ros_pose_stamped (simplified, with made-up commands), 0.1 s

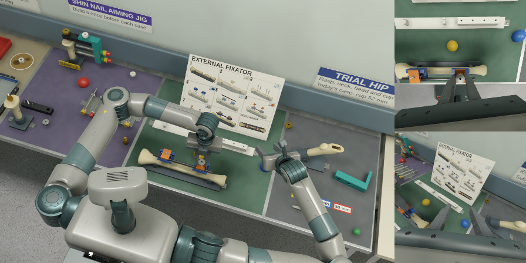R 585 -351 230, 67 37 -64, 48 -88 -1, 58. L 498 -122 137, -1 0 -100, 14 -99 0, 27. Base. Camera -350 -272 1635, 54 12 -83, 29 -95 6
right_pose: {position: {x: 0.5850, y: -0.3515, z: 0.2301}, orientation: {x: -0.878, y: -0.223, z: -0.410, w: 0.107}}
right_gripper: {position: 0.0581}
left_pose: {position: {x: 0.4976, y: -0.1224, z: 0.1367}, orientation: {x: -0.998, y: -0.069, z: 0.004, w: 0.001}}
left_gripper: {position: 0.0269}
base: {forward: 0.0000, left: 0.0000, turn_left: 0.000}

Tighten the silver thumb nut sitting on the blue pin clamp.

right_pose: {position: {x: 0.5850, y: -0.3517, z: 0.2300}, orientation: {x: -0.878, y: -0.223, z: -0.410, w: 0.107}}
left_pose: {position: {x: 0.4969, y: -0.1223, z: 0.1368}, orientation: {x: -0.981, y: 0.196, z: 0.001, w: 0.000}}
left_gripper: {position: 0.0003}
base: {forward: 0.0000, left: 0.0001, turn_left: 0.000}
